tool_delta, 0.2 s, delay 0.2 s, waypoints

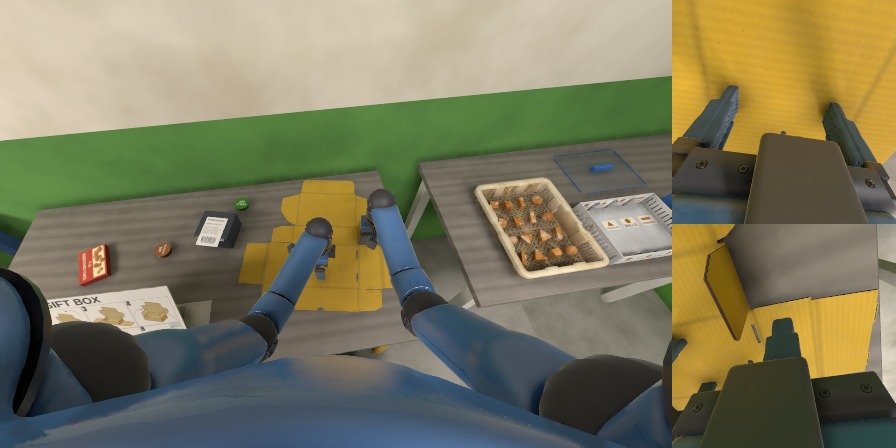R 126 826 447, 0 100 0, 100 0 -5, 0. L -48 873 382, 0 100 0, -6 0 -100, 94. Base. Camera 1668, 0 85 53, 100 0 0

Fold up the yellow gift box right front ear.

R396530514500500500500 L500501507500500500500 B501500500
